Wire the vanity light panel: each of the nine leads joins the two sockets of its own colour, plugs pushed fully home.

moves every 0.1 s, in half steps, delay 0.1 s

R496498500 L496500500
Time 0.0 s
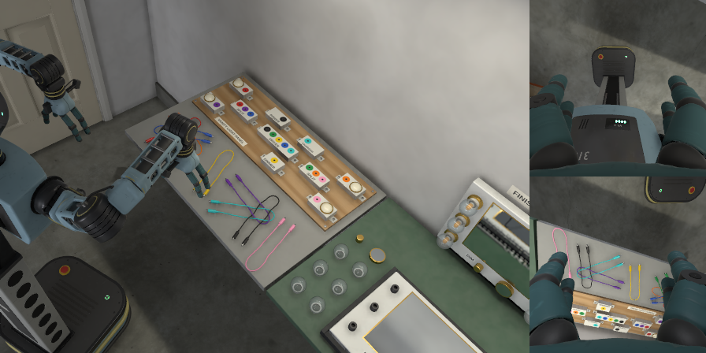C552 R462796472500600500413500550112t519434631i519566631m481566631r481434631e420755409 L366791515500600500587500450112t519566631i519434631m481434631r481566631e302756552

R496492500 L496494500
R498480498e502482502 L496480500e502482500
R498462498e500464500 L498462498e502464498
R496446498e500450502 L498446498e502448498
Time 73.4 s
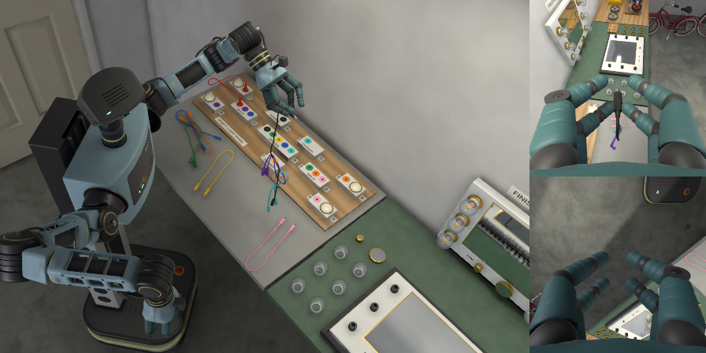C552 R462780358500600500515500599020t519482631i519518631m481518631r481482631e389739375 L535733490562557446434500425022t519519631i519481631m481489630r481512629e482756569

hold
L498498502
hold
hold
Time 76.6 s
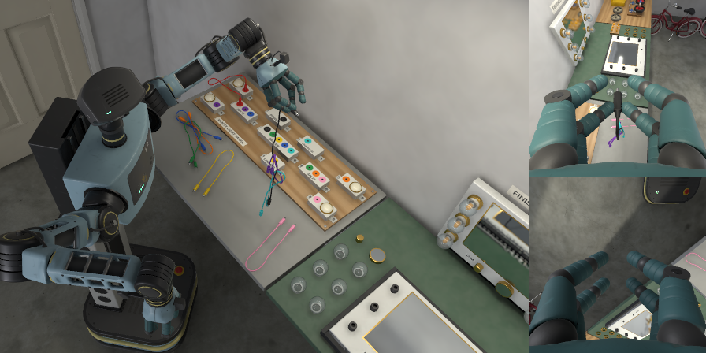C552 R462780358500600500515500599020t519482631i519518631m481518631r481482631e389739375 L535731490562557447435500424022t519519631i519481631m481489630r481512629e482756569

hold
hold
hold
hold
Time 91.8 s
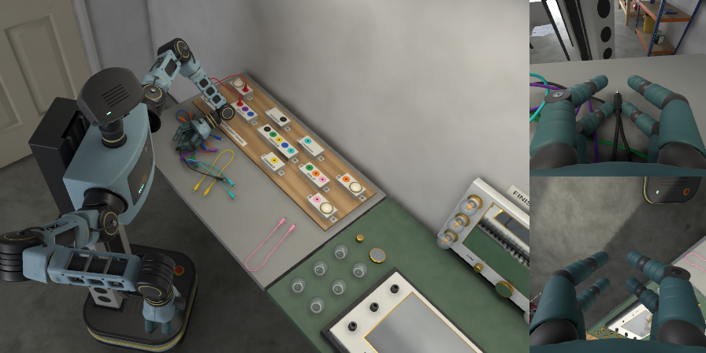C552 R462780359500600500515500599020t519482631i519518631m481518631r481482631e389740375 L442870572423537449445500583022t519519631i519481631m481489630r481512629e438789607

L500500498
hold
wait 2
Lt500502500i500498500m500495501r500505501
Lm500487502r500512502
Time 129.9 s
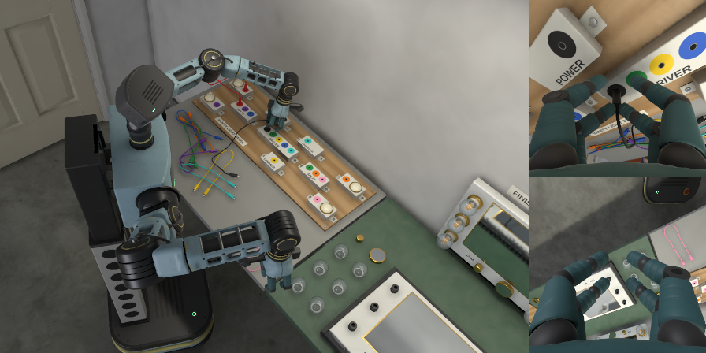C552 R526780387500600500476500597020t519482631i519518631m481518631r481482631e452740374 L533860595479598500502500400026t519521631i519479631m481491627r481508627e471784590

L496486502
Lr500483491
hold
hold
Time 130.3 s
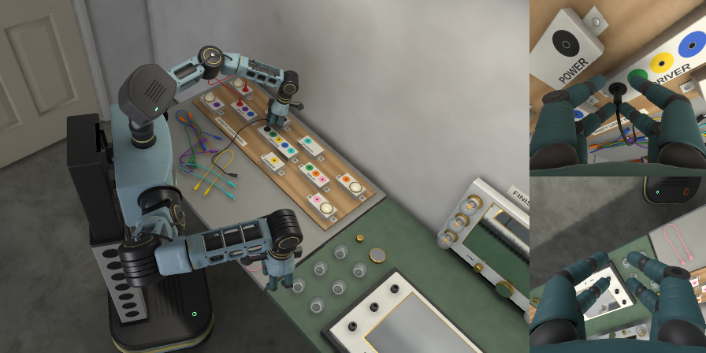C552 R526780388500600500476500597020t519482631i519518631m481518631r481482631e452740374 L533859596480598500502500400026t519521631i519479631m481491628r481509628e470784591

hold
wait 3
L496492498
L496490498
hold
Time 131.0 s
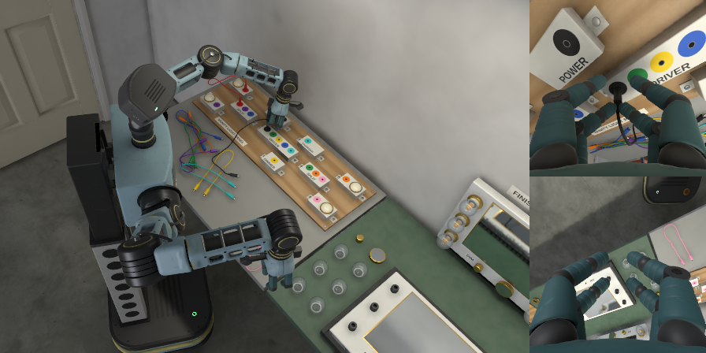C552 R526780388500600500476500597020t519482631i519518631m481518631r481482631e452740374 L533858596480598500502500400026t519521631i519479631m481492628r481509628e469783592

hold
Lm500507497r500491496
L494494498t500503500i500497500m500481503r500518503
Lm500478503r500521503
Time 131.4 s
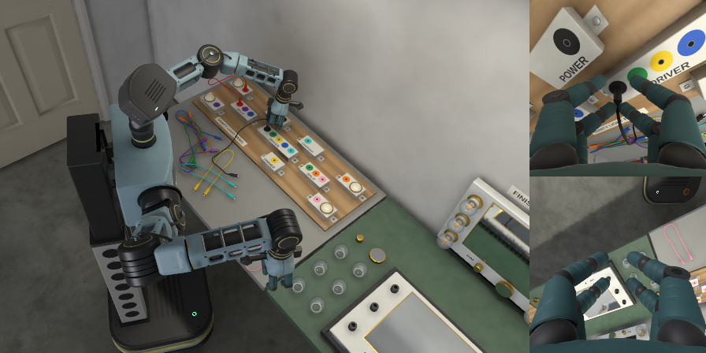C552 R526780388500600500476500597020t519482631i519518631m481518631r481482631e452740374 L533858596480598500502500400026t519521631i519479631m481491628r481509628e469783592

L494494500t500502500m500478503r500522503
L496488500m500493501r500508501
L498474500m500501500r500499500
L496446500500500498500m500505500
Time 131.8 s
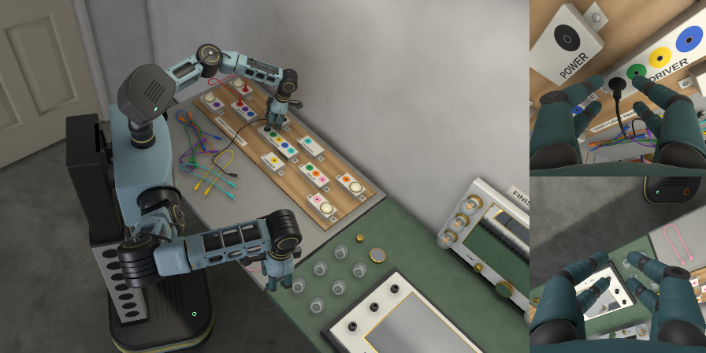C552 R526780388500600500476500597020t519482631i519518631m481518631r481482631e452740374 L532856596480598500502500400031t519524631i519476631m481473631r481527631e469782592

L492420498500502494500e480458514
L482402496500504484500r500498500
L472396494500504474500
L462414494500506464500
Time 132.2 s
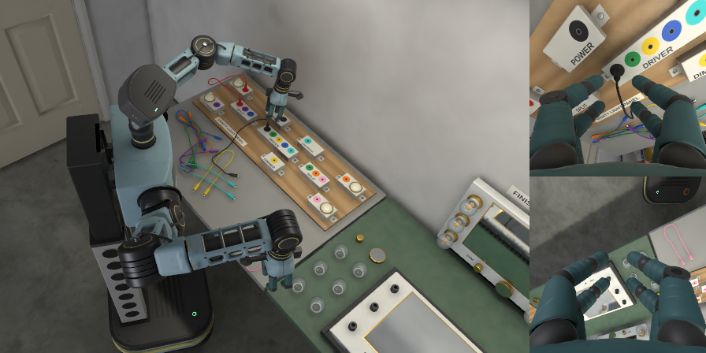C552 R526780388500600500476500597020t519482631i519518631m481518631r481482631e452740374 L531843595486599500501500400031t519524631i519476631m481476631r481524631e465776595

L456438493500506460500
L454462491498508458500
L454474489497508456500
L454482489495508456500
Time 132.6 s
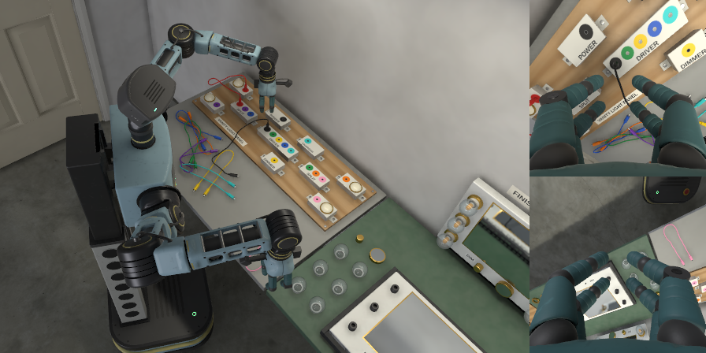C552 R526780388500600500476500597020t519482631i519518631m481518631r481482631e452740374 L524832594513599500496501400031t519524631i519476631m481476631r481524631e441774607

L452486489495508454500
L452488491495508456500
L452488491495508456500
L452488491495508456500
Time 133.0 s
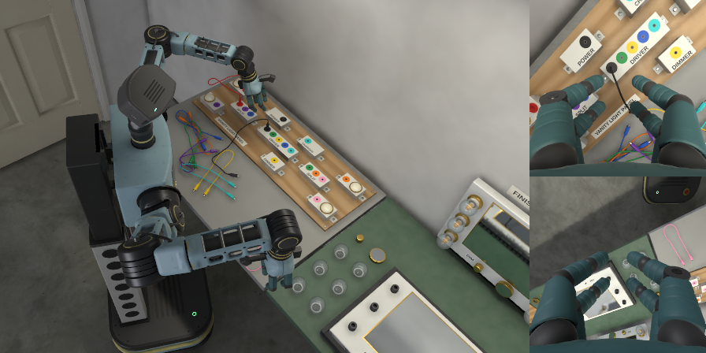C552 R526780388500600500476500597020t519482631i519518631m481518631r481482631e452740374 L517830592536593498492501400031t519524631i519476631m481476631r481524631e425779610

L452490491495508456500
L452490491493508456500e382564469
L450490491493508456500
L450490491491510456500
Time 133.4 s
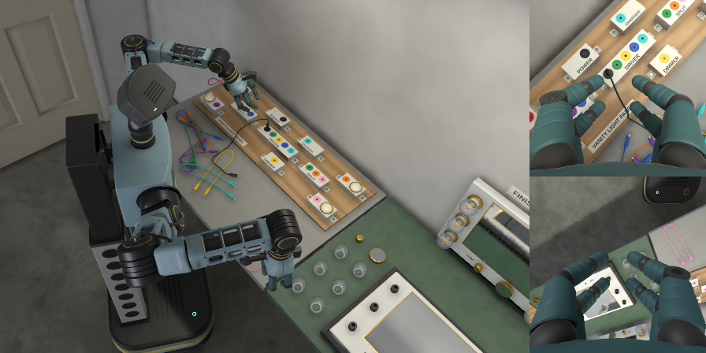C552 R526780388500600500476500597020t519482631i519518631m481518631r481482631e452740374 L509828590562578493487501401031t519524631i519476631m481476631r481524631e399792605

L444490493491510456500
L428488497492516460500
L410486501492520464500e391570391
L394482509496528476500e411562393
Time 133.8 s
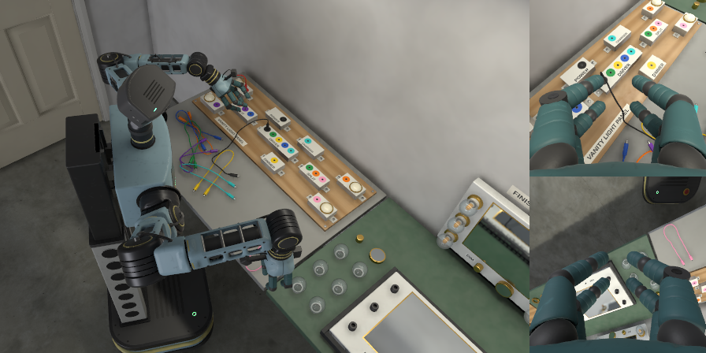C552 R526780388500600500476500597020t519482631i519518631m481518631r481482631e452740374 L500826589577562485481500402031t519524631i519476631m481476631r481524631e384800596

L384480513498534490500e439548409
L382478515502538506500e463524440
L388478517504540514500e480506468
L404482515506536518500e488494488
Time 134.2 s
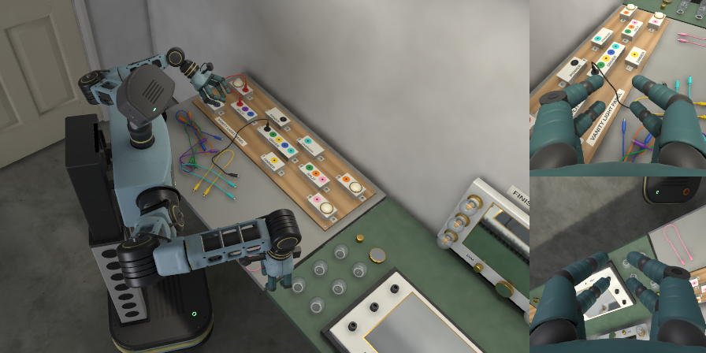C552 R526780388500600500476500597020t519482631i519518631m481518631r481482631e452740374 L478822591575559469460502408031t519524631i519476631m481476631r481524631e370809577

L420484513506530518500e494488500
L442490511504520516500
L462492506504514512500
L480496504
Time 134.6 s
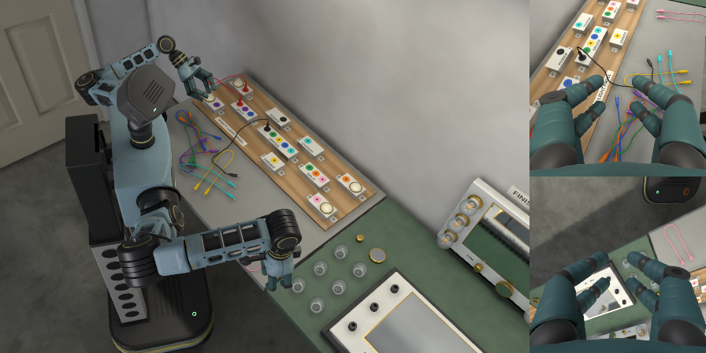C552 R526780388500600500476500597020t519482631i519518631m481518631r481482631e452740374 L467820593565565462449501414031t519524631i519476631m481476631r481524631e369808576

R500500500
hold
hold
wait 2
L500502500
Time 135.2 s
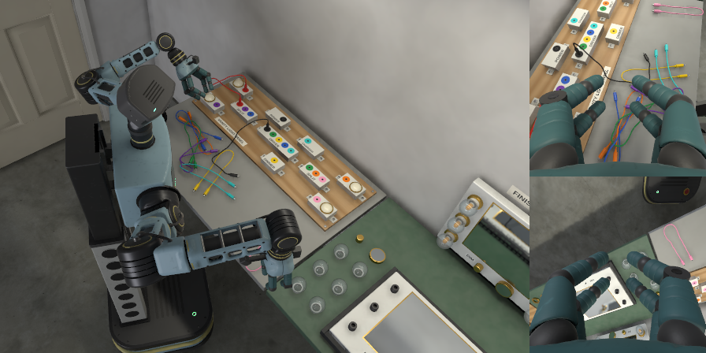C552 R526780388500600500476500597020t519482631i519518631m481518631r481482631e452740374 L465820593563567461447500415031t519524631i519476631m481476631r481524631e369807577

L502506500
hold
hold
hold
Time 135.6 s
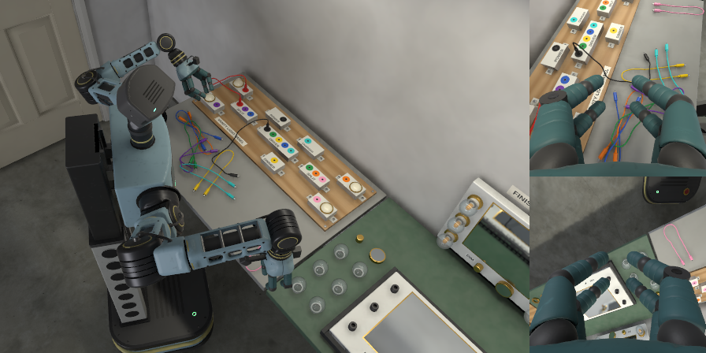C552 R526780388500600500476500597020t519482631i519518631m481518631r481482631e452740374 L466820593563567461447500415031t519524631i519476631m481476631r481524631e369807577

hold
B501497502
B504491507
B508482513
B513473520
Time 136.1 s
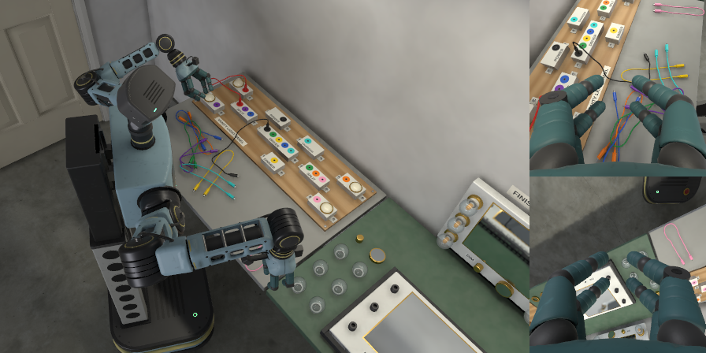C552 R528779388500600500475500597020t519482631i519518631m481518631r481482631e454740373 L465821593564567461448500415031t519524631i519476631m481476631r481524631e369807576

B517464526
B521457531
B524451536
B527446540
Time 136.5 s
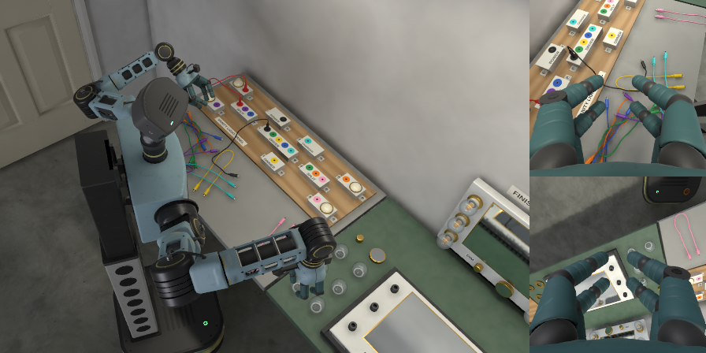C552 R547780383500600500467500594020t519482631i519518631m481518631r481482631e472740364 L468820582566567467455500411031t519524631i519476631m481476631r481524631e373807560

B529442543
B531439545
B532437546
B532437546
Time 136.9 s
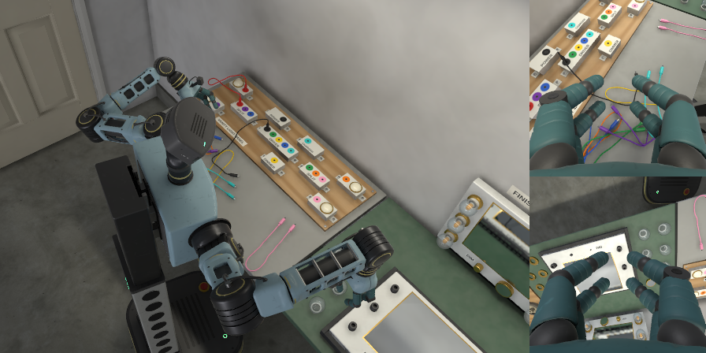C552 R577780379500600500455500589020t519482631i519518631m481518631r481482631e504740351 L473820566570567476467500406031t519524631i519476631m481476631r481524631e381807533

B531439545
B529442544
B527446541
B524451536
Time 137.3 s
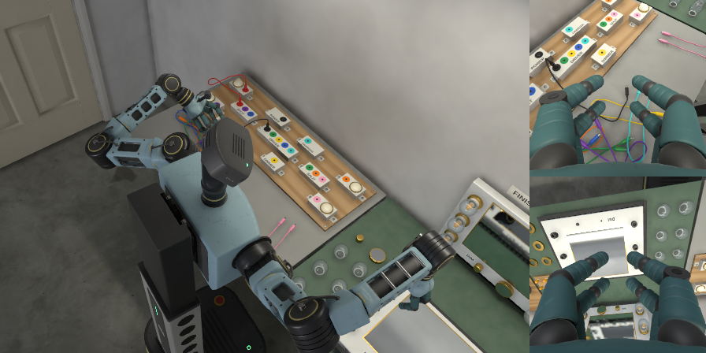C552 R612780379500600500442500582020t519482631i519518631m481518631r481482631e548740341 L482820549573567486481501402031t519524631i519476631m481476631r481524631e397807500

B521457531
B517465526
B514473521
B509481514
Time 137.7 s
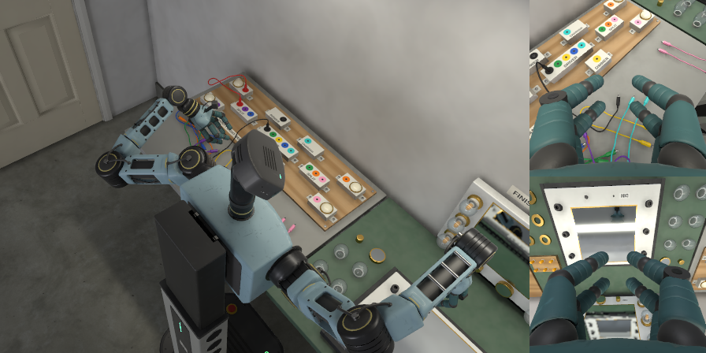C552 R630780382500600500436500577020t519482631i519518631m481518631r481482631e566740338 L487820541573567492488501401031t519524631i519476631m481476631r481524631e405807487

B504490507
L494500500
hold
hold
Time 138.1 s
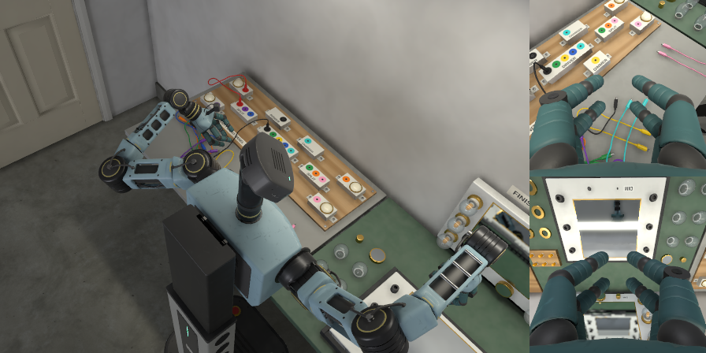C552 R634780383500600500435500576020t519482631i519518631m481518631r481482631e574740338 L488820540574567493490500400031t519524631i519476631m481476631r481524631e409807482

hold
hold
hold
hold
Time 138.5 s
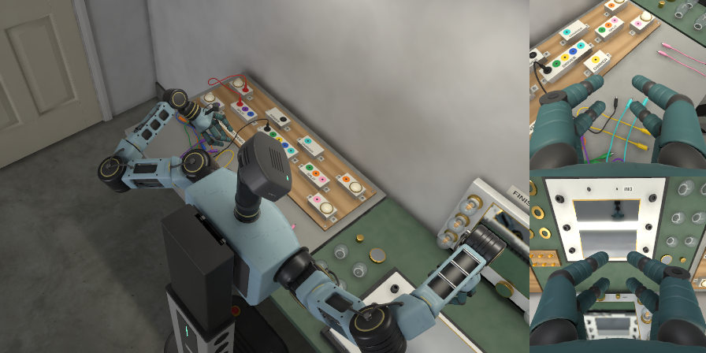C552 R634780383500600500435500576020t519482631i519518631m481518631r481482631e574740338 L488820540574567493490500400031t519524631i519476631m481476631r481524631e408807482

hold
L498512500500500496500t500495500i500505500m500506500r500495500
L498526502500502492500
L496548502498504484500t500495500i500505500r500495500
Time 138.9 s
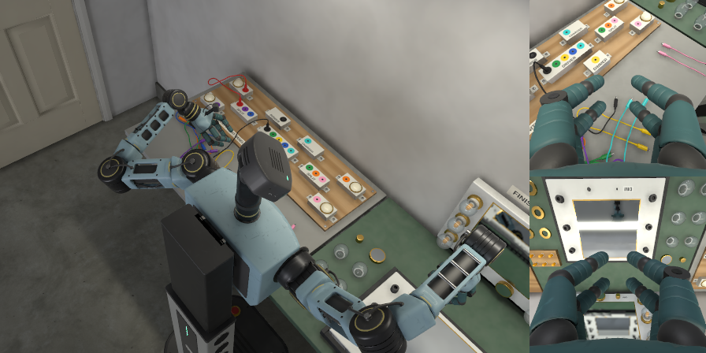C552 R633780383500600500435500576020t519482631i519518631m481518631r481482631e574740338 L488821540574566493490500400027t519522631i519478631m481479631r481522631e409807482

L496566504496506478500t500493498i500511497m500511497r500489497e500506478
L494580506496506472500t500499500i500501500m500502500r500499500e496494480
L492586506496506472500m500499500e494484492
L492588506496506472500i500497501r500503501e494484504
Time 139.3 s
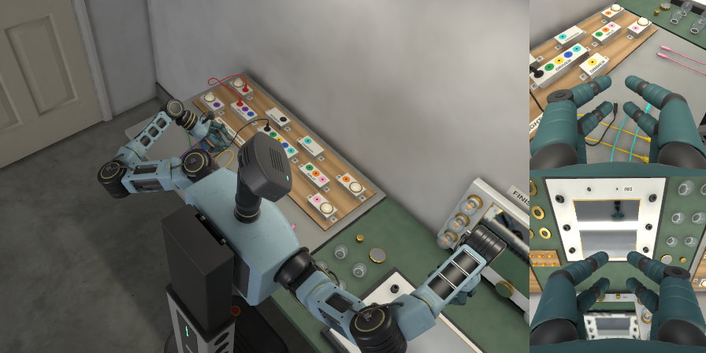C552 R633780383500600500435500576020t519482631i519518631m481518631r481482631e574740338 L487834541584553488486500401017t519517631i519484631m481485631r481516630e408808478

L492588506496506472500e498490518
L494588508496504472500e502498530
L492588508496504474500e508512534
L494582508496504476500
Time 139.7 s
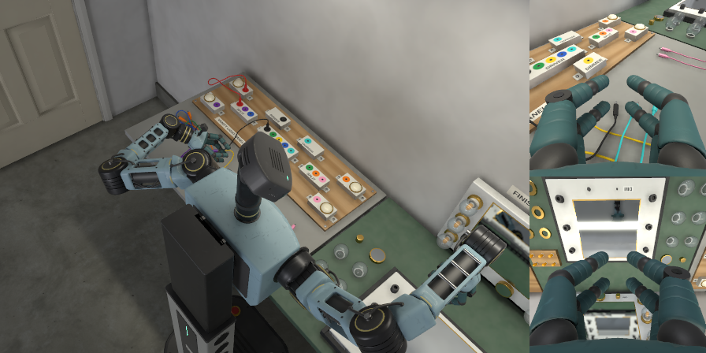C552 R633780383500600500435500576020t519482631i519518631m481518631r481482631e574740338 L487847542591539484483500401019t519518631i519482631m481482631r481517631e408807481

L494572506498504478500
L496554504498504484500
L498534502498502490500
L500518500500502496500
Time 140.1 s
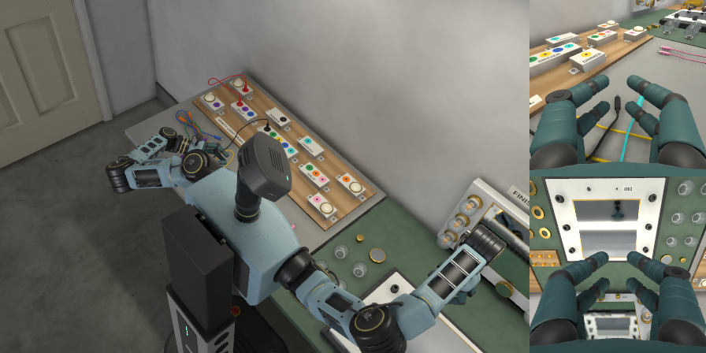C552 R633780383500600500435500576020t519482631i519518631m481518631r481482631e574740338 L486859543594527481480500402019t519518631i519482631m481482631r481517631e412813486

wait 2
L500498500500500500500
hold
L500500500
L508508498
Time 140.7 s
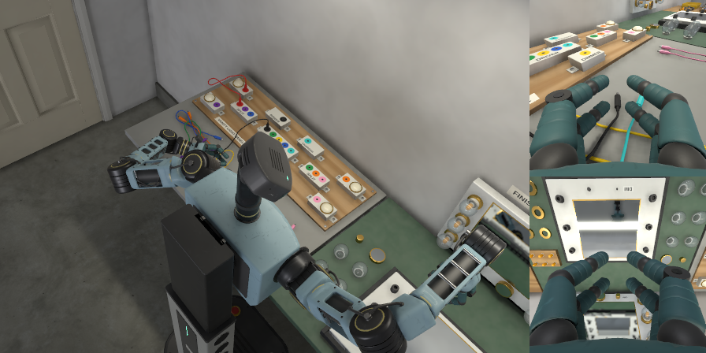C552 R633780383500600500435500576020t519482631i519518631m481518631r481482631e574740338 L486860543595526480480500402019t519518631i519482631m481482631r481517631e413815487

L518516496500498500500
L530526494
L536534492
L536540492500498500500e520536498
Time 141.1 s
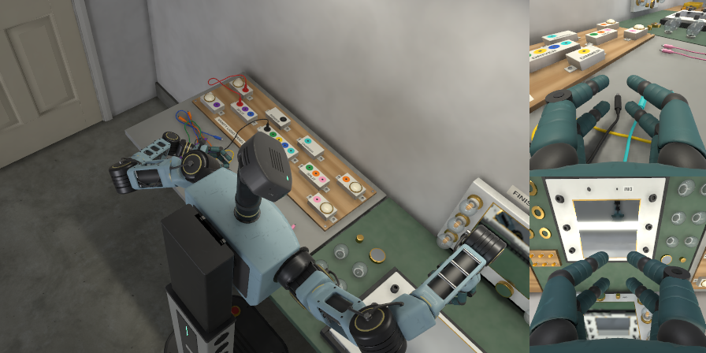C552 R633780383500600500435500576020t519482631i519518631m481518631r481482631e574740338 L489863542595526481480500402019t519518631i519482631m481482631r481517631e413816488

L530540494e530556482
L520532496e532556476
L512522498e526542480
L506512498e514522490
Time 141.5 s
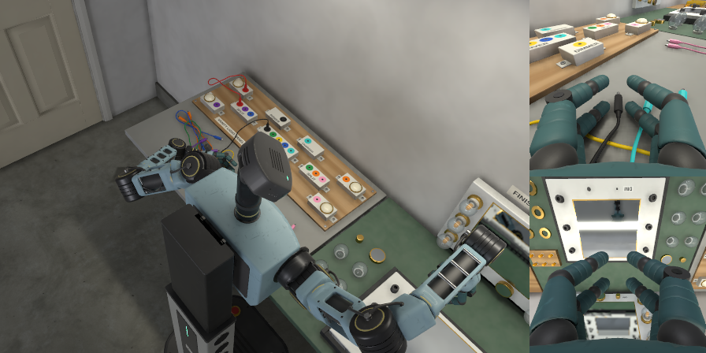C552 R633780383500600500435500576020t519482631i519518631m481518631r481482631e574740338 L494870541595525482481500402019t519518631i519482631m481482631r481517631e419826485

Le506508496
hold
hold
hold
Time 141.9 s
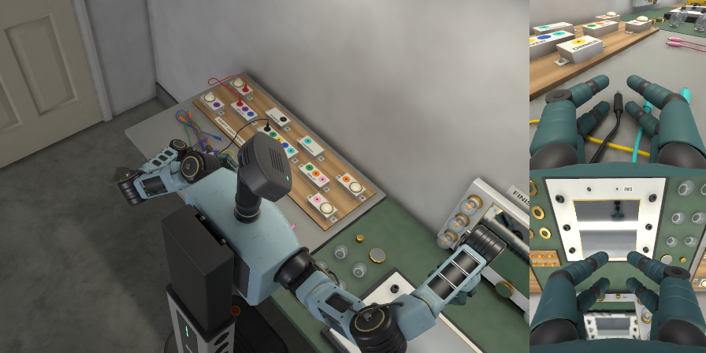C552 R633780383500600500435500576020t519482631i519518631m481518631r481482631e574740338 L495871541595526482481500402019t519518631i519482631m481482631r481517631e419827485

L498500500
L498498500
hold
Lm500501500
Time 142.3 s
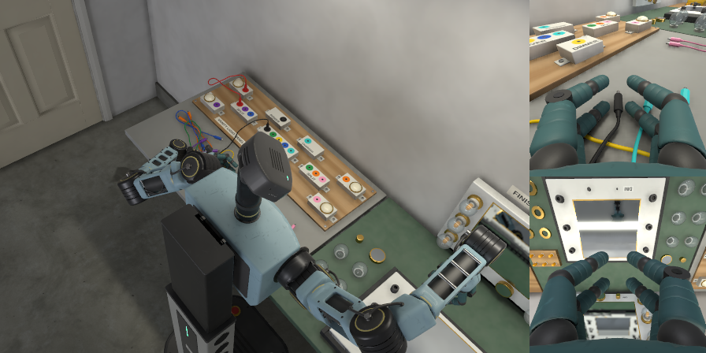C552 R633780383500600500435500576020t519482631i519518631m481518631r481482631e574740338 L495871541595526482481500402019t519518631i519482631m481482631r481517631e419827485

Lr500500501
hold
hold
Lm500516495r500484495
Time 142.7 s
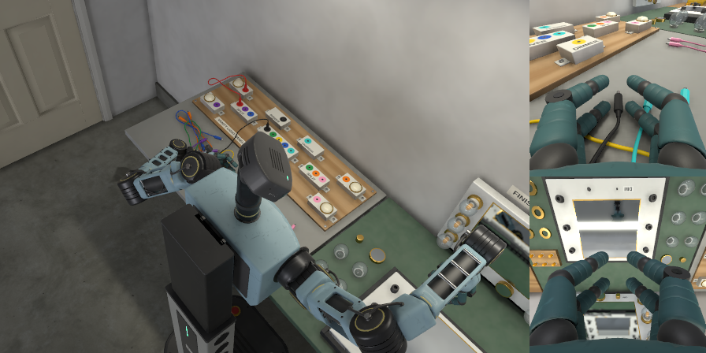C552 R633780383500600500435500576020t519482631i519518631m481518631r481482631e574740338 L495871541595526482481500402019t519518631i519482631m481483631r481518632e419826485

Lm500518493r500482493
Lm500517493r500482493
Lm500517492r500483492
hold
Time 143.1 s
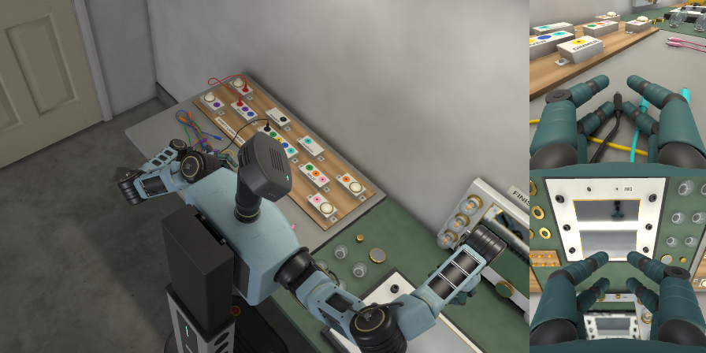C552 R633780383500600500435500576020t519482631i519518631m481518631r481482631e574740338 L495871541595526482481500402019t519518631i519482631m481489630r481512630e419826485

hold
hold
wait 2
Lm500512494r500488494
Lm500510494r500489494
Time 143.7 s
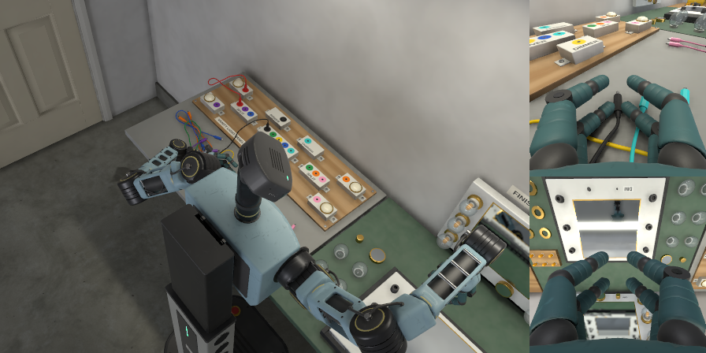C552 R633780383500600500435500576020t519482631i519518631m481518631r481482631e574740338 L495871541595526482481500402019t519518631i519482631m481489630r481512630e419826485

Lm500509495r500491495
Lm500507495r500492495
Lm500507496r500493496
Lm500506497r500494497
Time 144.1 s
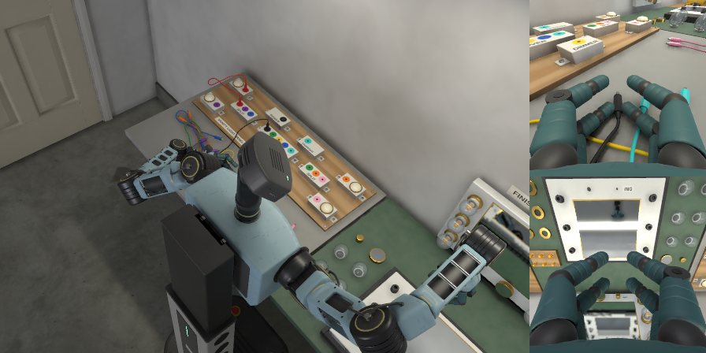C552 R633780383500600500435500576020t519482631i519518631m481518631r481482631e574740338 L495871541595526482481500402019t519518631i519482631m481489628r481512629e419826485

hold
hold
hold
L500502500
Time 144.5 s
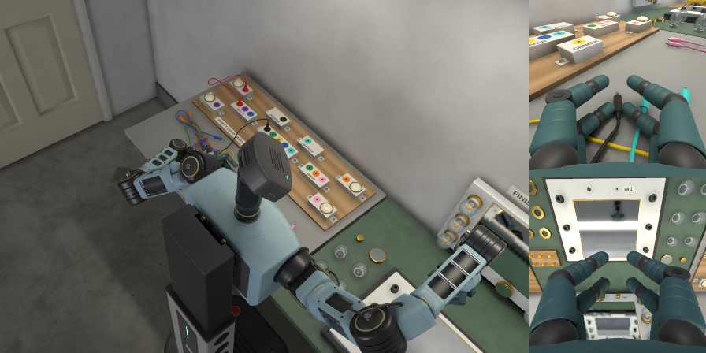C552 R633780383500600500435500576020t519482631i519518631m481518631r481482631e574740338 L495871541595526482481500402019t519518631i519482631m481489628r481513629e419826485

hold
hold
hold
hold
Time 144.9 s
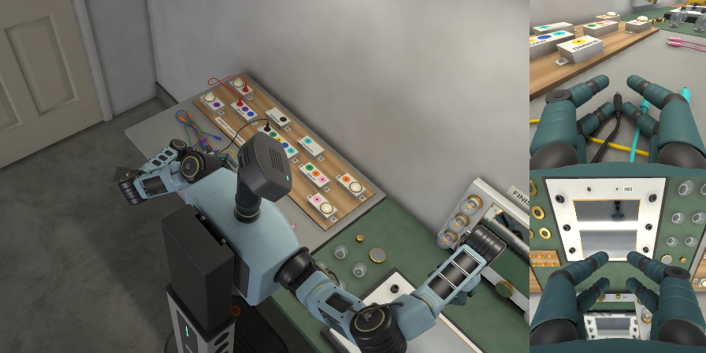C552 R633780383500600500435500576020t519482631i519518631m481518631r481482631e574740338 L495871541595526482481500402019t519518631i519482631m481489628r481513629e419827485

hold
L500498500
hold
hold
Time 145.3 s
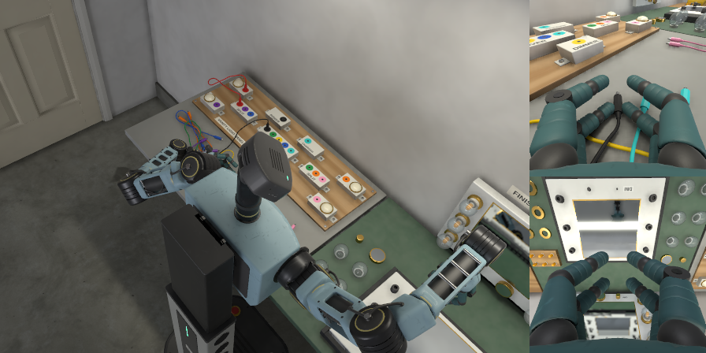C552 R633780383500600500435500576020t519482631i519518631m481518631r481482631e574740338 L495871541595526482481500402019t519518631i519482631m481489628r481513629e419827485

hold
hold
Lm500514495r500487496
Lm500514494r500484493
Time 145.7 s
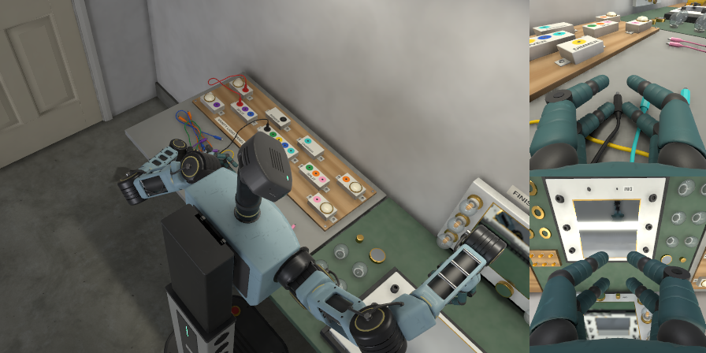C552 R633780383500600500435500576020t519482631i519518631m481518631r481482631e574740338 L495871541595526482481500402019t519518631i519482631m481489628r481513629e419826485

hold
hold
hold
hold
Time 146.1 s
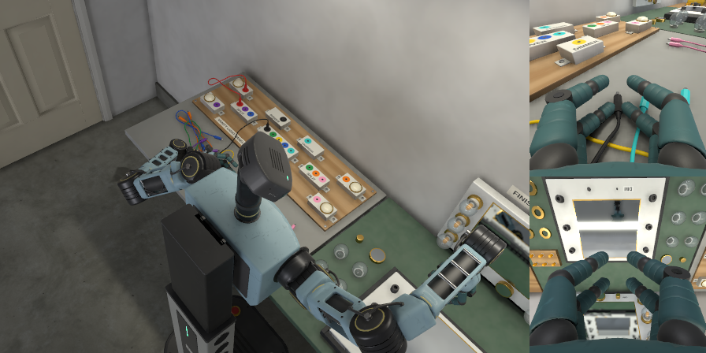C552 R633780383500600500435500576020t519482631i519518631m481518631r481482631e574740338 L495870541595526482481500402019t519518631i519482631m481489628r481512629e419826485

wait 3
L498490500500502502500
L496478500502504506500e484476512
L494456502502510510500e472454524
L494438504504516514500e470442534
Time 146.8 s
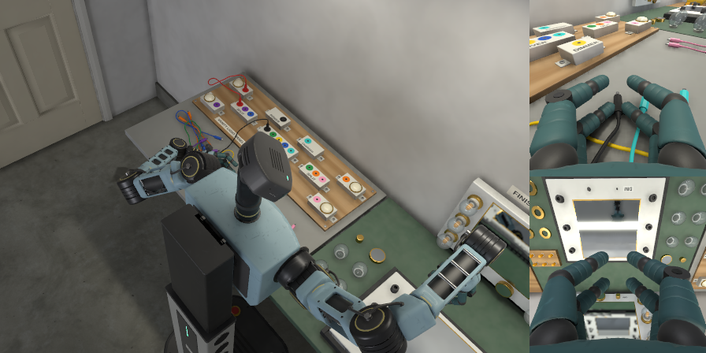C552 R633780383500600500435500576020t519482631i519518631m481518631r481482631e574740338 L494869541594527481480500402019t519518631i519482631m481489628r481512629e419825485

L498424512506524520500
L506420518508528526500
L514428524510530528500
L522438528512532530500
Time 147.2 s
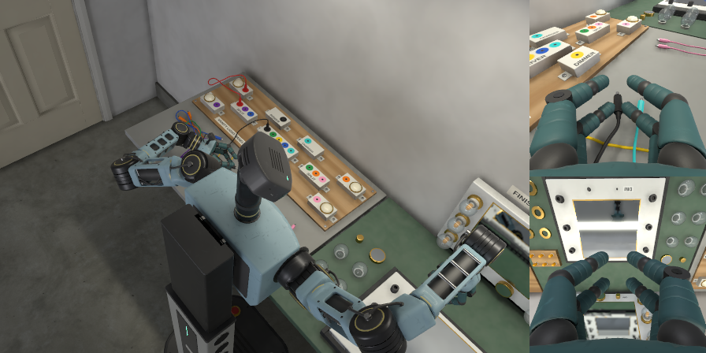C552 R633780383500600500435500576020t519482631i519518631m481518631r481482631e574740338 L494858543588538471469500405019t519518631i519482631m481489628r481512629e414815493

L526448532514532530500
L528456534516530532500
L530464534518530530500
L530468534520528530500e539436582
